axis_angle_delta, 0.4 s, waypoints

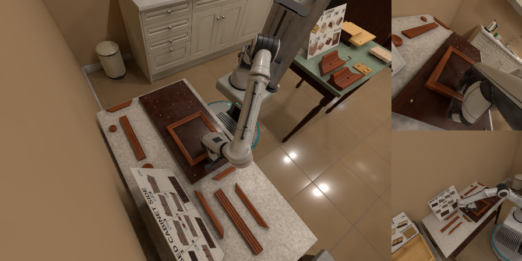R 582 247 33, 2 2 -100, -25 -97 -2, 13, tips 25 42 154, 24 92 156, 9 61 105, -14 57 94, -31 57 83. Base. Camera 907 449 873, -38 -35 -86, -76 64 7

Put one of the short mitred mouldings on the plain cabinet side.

position: 0.0 0.0 1.4; rotation: -0.86 0.49 -0.13 0.1; gripper: 1.3; thumb: 0.0 0.0 0.0; index: 0.0 -0.1 0.0; middle: 0.0 0.0 0.0; ring: 0.0 0.0 0.0; little: 0.0 -0.1 0.1
